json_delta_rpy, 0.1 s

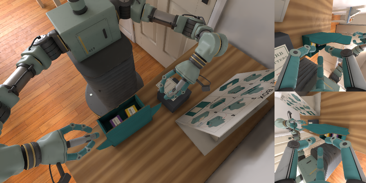R 547 -232 280, 6 74 -67, -45 -58 -68, 30, tips 0 -23 146, 20 12 147, -19 11 147. L 549 79 189, 4 -82 -57, 53 -47 71, 29, tips 0 23 147, 20 -11 146, -20 -11 146. Base. Camera 732 -140 804, -39 19 -90, 58 81 -7

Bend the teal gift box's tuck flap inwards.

{"right": {"position": {"x": 1.4, "y": 9.8, "z": -8.3}}, "left": {"position": {"x": 0.7, "y": -0.2, "z": -0.3}}}
